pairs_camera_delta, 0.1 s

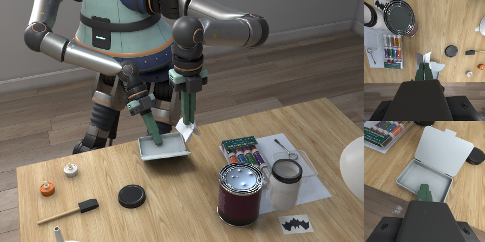R -74 58 1291, 40 92 1, -82 36 -45, 0. L 17 -5 1034, 2 81 58, -91 25 -32, 2. Camera 851, -1 -79 -61

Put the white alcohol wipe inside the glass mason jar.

R: position x=-1 y=+5 z=+4 rotation rx=+0.8 ry=+0.1 rz=+0.3 | L: position x=+62 y=+13 z=-16 rotation rx=-0.5 ry=-0.3 rz=-1.4 grip=+2
